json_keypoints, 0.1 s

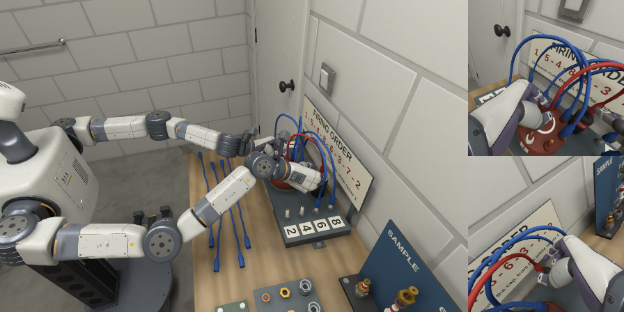R 888 -179 999, 71 49 -51, 51 -85 -12, 16, tips 15 25 124, 15 69 125, 6 43 74, -10 41 65, -21 39 59. L 826 -61 965, 62 -49 -61, -63 -77 -3, 0, tips 15 -36 124, 16 -57 125, 7 -45 62, -10 -43 56, -22 -42 51. Base. Camera 552 -660 1580, 11 74 -67, 97 -24 -10
{"right": {"points": [802.7, -237.7, 1059.5, 878.6, -163.3, 1000.9, 896.9, -194.0, 996.6], "thumb": [15.4, 25.1, 124.4], "index": [15.4, 68.9, 125.3], "middle": [6.1, 43.1, 74.1], "ring": [-9.6, 40.6, 64.8], "little": [-21.3, 38.7, 59.4]}, "left": {"points": [751.1, -2.1, 1038.6, 819.5, -68.7, 965.2, 832.4, -52.8, 965.7], "thumb": [14.9, -35.7, 123.9], "index": [15.9, -57.2, 125.4], "middle": [6.8, -45.2, 62.2], "ring": [-10.3, -43.0, 55.9], "little": [-22.0, -41.7, 50.8]}, "base": [0.0, 0.0, 0.000]}

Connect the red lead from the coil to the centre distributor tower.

{"right": {"points": [791.9, -245.4, 1059.7, 867.5, -170.8, 1001.1, 885.8, -201.3, 996.8], "thumb": [15.6, 24.9, 124.5], "index": [15.2, 68.4, 125.2], "middle": [6.1, 43.4, 74.2], "ring": [-9.6, 40.6, 66.3], "little": [-20.7, 38.8, 59.3]}, "left": {"points": [752.0, -2.2, 1038.0, 820.7, -68.4, 964.6, 833.3, -52.9, 965.1], "thumb": [20.9, -72.5, 104.9], "index": [23.9, -21.0, 104.3], "middle": [6.8, -44.9, 62.9], "ring": [-10.4, -43.3, 55.8], "little": [-21.5, -41.4, 51.2]}}
